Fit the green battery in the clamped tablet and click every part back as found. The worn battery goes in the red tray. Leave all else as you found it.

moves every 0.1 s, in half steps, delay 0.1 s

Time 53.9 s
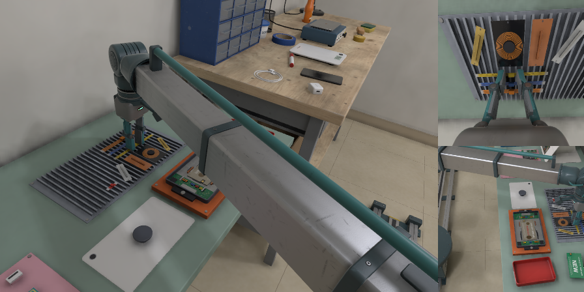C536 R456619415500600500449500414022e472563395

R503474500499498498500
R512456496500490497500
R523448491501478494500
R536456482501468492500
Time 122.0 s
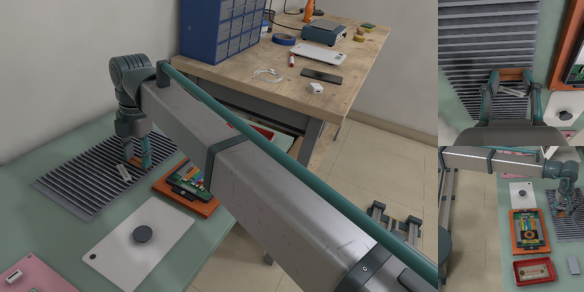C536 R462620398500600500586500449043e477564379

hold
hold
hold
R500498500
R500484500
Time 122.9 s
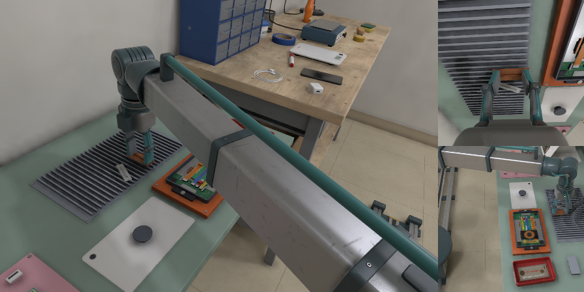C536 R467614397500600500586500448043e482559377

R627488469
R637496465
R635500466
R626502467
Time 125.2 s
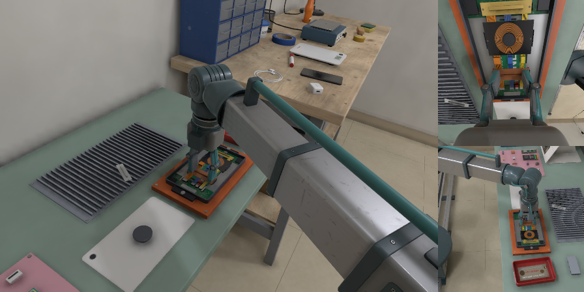C536 R503617388500600500586500449043e515562367

R500500500500500500509
hold
hold
R500498500
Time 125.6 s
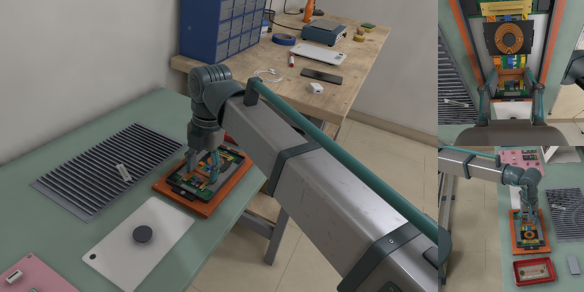C536 R503617388500600500586500449052e516562367

R500488500
R494478499
R473472500500508500500
R444474500500516500500
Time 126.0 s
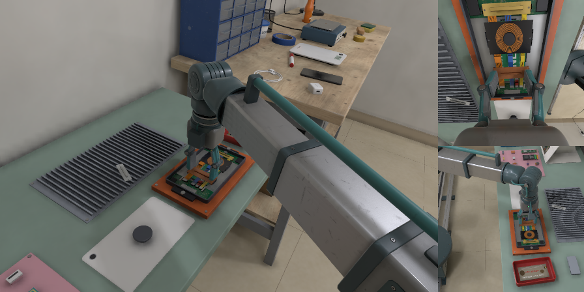C536 R502614388500600500585500448052e514560367

R411484502500524500500
R388492501500528500500
R374498498498532501500
R370500499498534501500
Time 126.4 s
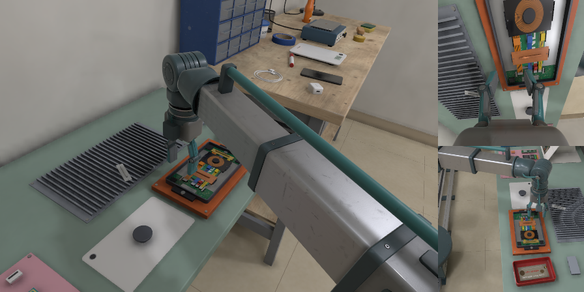C536 R485612388500600500576500435052e499557368

R370500499500534500500
R372502499500534500500
R384506498500530500500
R402510500500526500500
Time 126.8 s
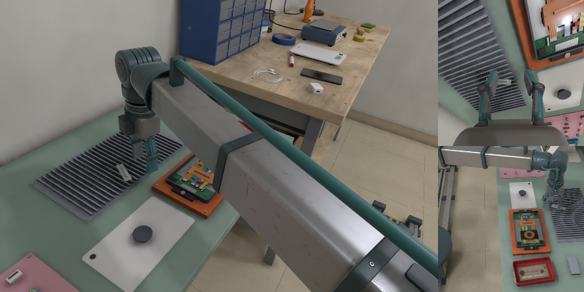C536 R464612388501600500562500422052e479558369

R436520499501518502500
R466526500
R490522500
hold
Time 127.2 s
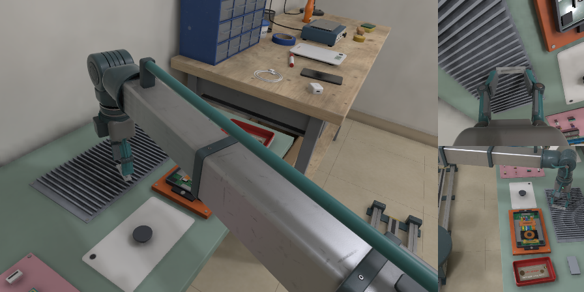C536 R456616388500600501556500417052e472561369

hold
hold
R500508500
R500516500
R500520500
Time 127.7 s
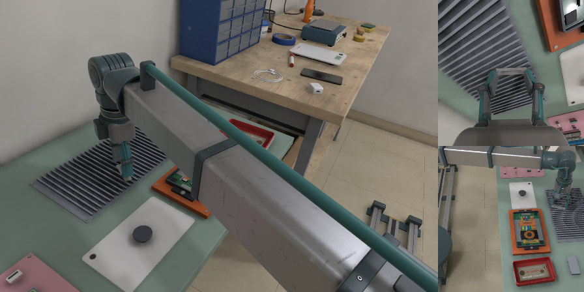C536 R456617388500600501556501417052e472562369

R500520500
R500514500
hold
hold
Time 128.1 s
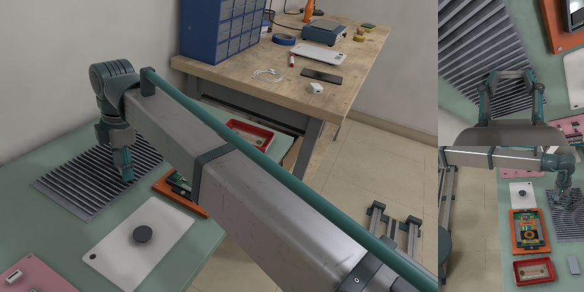C536 R456620388500600500556500417052e472564369

R500502500500500500481
hold
hold
hold
hold
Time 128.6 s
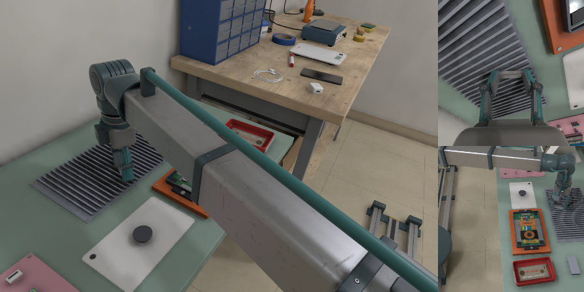C536 R456620388500600500556500417043e472564369

hold
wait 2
R500502500
R500494500
R502482499
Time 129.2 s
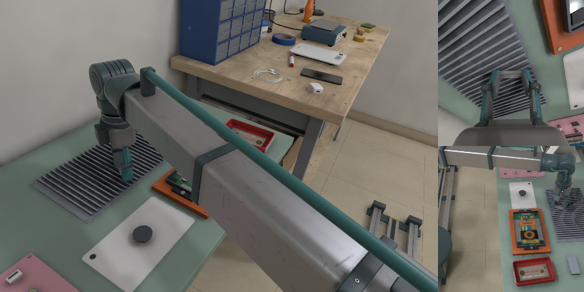C536 R456620388500600500556500417043e472564369

R513462498500496500500
R533452494500490500500
R565462488500480500500
R594480480500472500500
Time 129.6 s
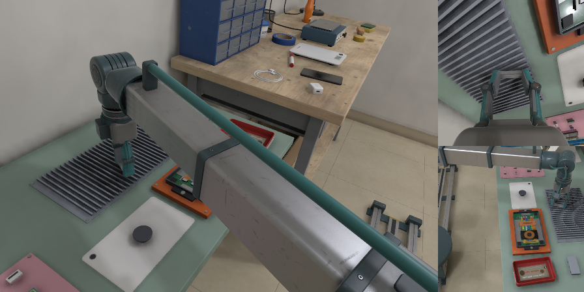C536 R459614387500600500559500419043e477558368

R613492477500466500500
R620498476499464498500
R620500476499464498500
R619500478499464498500
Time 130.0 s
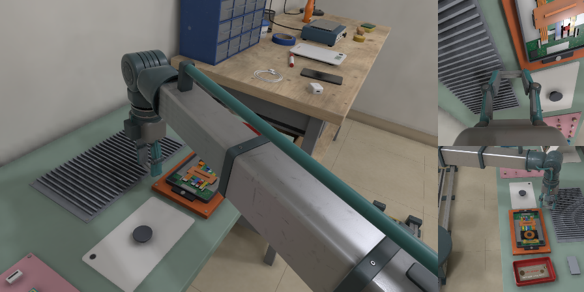C536 R477612384500600500573500432043e495558363

R610502479500468500500
R595504482500472500500
R562514488500482500500
R534520493499490498500
